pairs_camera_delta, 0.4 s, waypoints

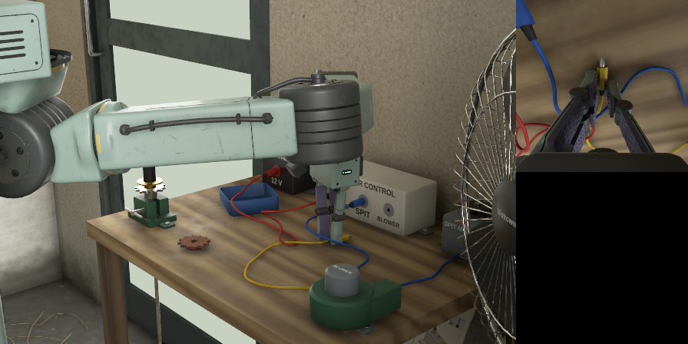R 130 104 1307, 1 95 30, 39 27 -88, 11. Base. Camera 520, -2 -95 -30

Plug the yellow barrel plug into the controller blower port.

position x=+28 y=-33 z=-7 rotation rx=+0.0 ry=-7.1 rz=-2.3 grip=-11 | base forward=+0 left=+0 turn_left=+0.0
